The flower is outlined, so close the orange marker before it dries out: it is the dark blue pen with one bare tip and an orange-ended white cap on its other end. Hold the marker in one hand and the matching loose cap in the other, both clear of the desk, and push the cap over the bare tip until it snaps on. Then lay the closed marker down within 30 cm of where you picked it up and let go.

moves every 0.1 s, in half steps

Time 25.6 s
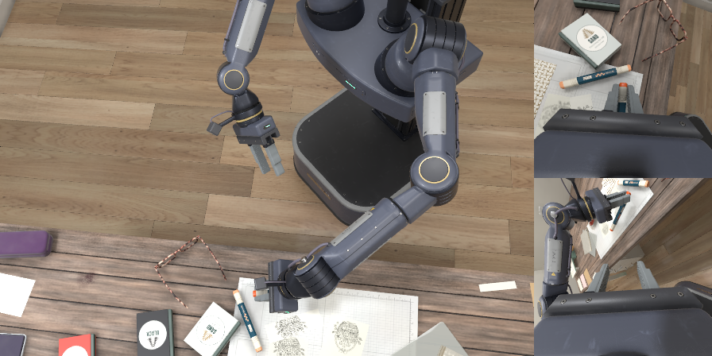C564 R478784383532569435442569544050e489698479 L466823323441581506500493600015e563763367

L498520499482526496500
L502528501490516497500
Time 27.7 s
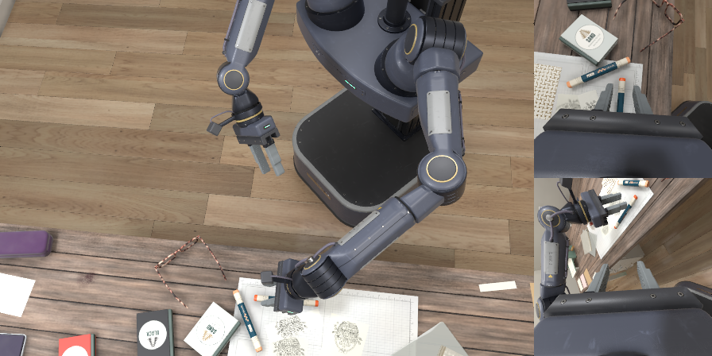C564 R478784383532569435442569544050e489698479 L472819323443582505510500600036e567760367

L542426514
L535444515
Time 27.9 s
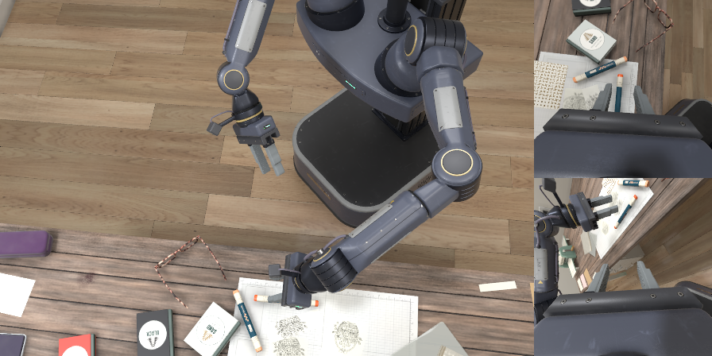C564 R479784383532569435442569544050e489698479 L477811324443582505510501600047e573755367

L523462511
L513480506
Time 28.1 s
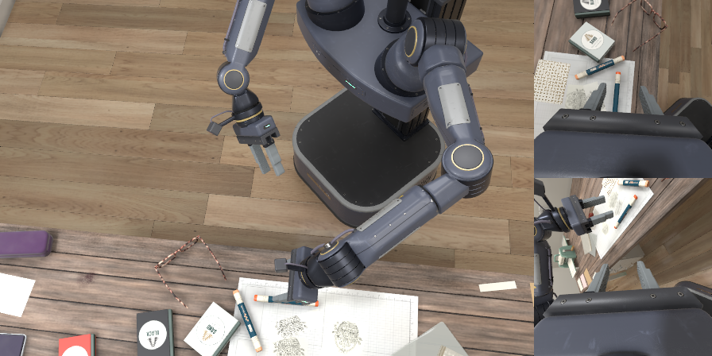C564 R478784383532569435442569544050e489698479 L479807325443582505510500599060e577752367

L504490504
hold
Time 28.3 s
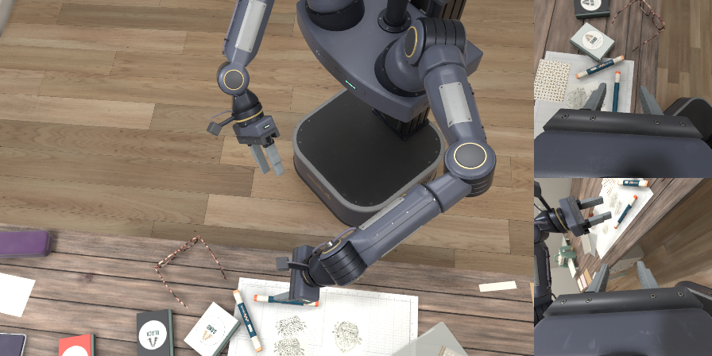C564 R478784383532569435442569544050e489698479 L480806325443582506510500599060e577751367

hold
hold
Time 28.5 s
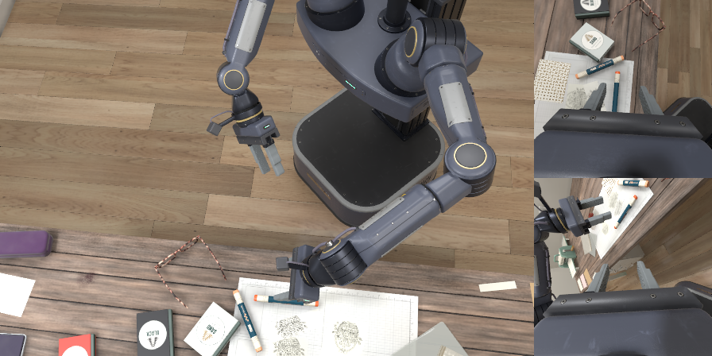C564 R478784383532569435442569544050e489698479 L480806325443582506510500599060e577751367

hold
hold
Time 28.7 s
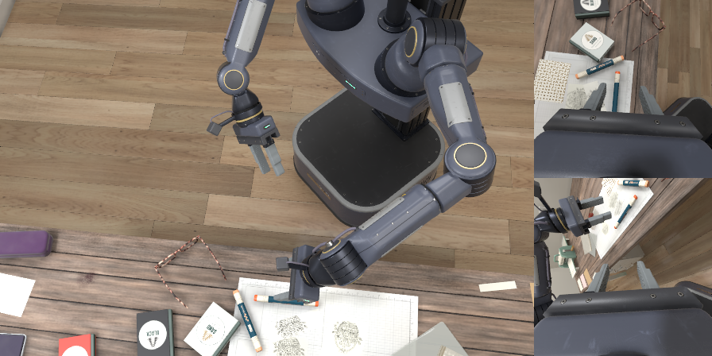C564 R478784383532569435442569544050e489698479 L480806325443582506510500599060e577751367

hold
hold
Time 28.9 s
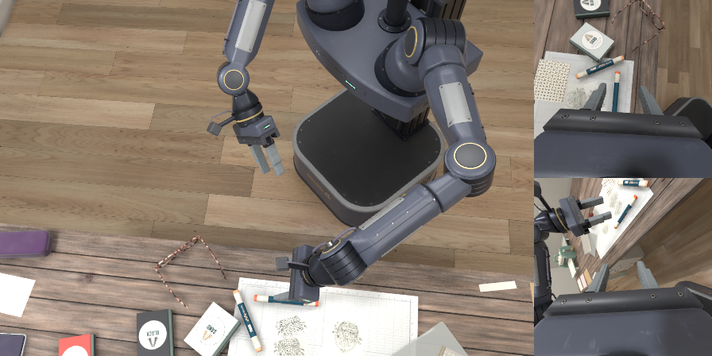C564 R478784383532569435442569544050e489698479 L480806325443582506510500599060e577751367

hold
hold
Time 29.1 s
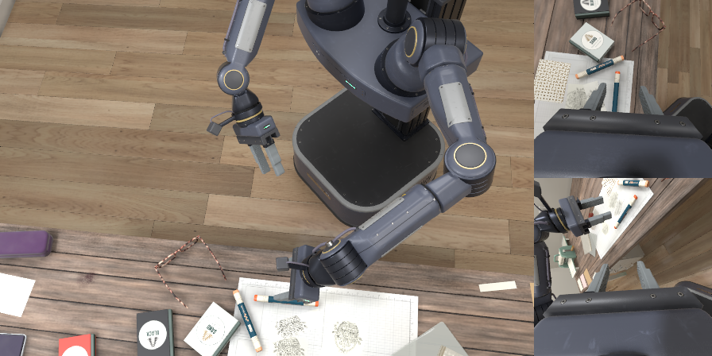C564 R478784383532569435442569544050e489698479 L480806325443582506510500599060e577751367

done
